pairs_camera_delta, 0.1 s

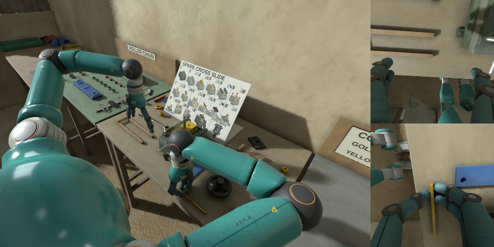R -16 238 670, -2 80 60, 70 -42 58, 8, tips 0 -13 146, 12 12 146, -12 12 146. L -193 -7 809, -2 79 61, 73 43 -54, 126, tips 0 75 145, 12 -73 147, -12 -74 147. Base. Camera 1453, 2 -79 -61

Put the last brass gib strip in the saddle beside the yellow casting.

R: position x=+1 y=+1 z=+1 rotation rx=+0.1 ry=+0.1 rz=-0.1 grip=-7 thumb thumb_x=+0 thumb_y=+6 thumb_z=+0 index index_x=+0 index_y=-5 index_z=+0 middle middle_x=+0 middle_y=-5 middle_z=+0 | L: position x=+0 y=+0 z=+0 thumb thumb_x=+0 thumb_y=+0 thumb_z=+0 index index_x=+0 index_y=+0 index_z=+0 middle middle_x=+0 middle_y=+1 middle_z=+0
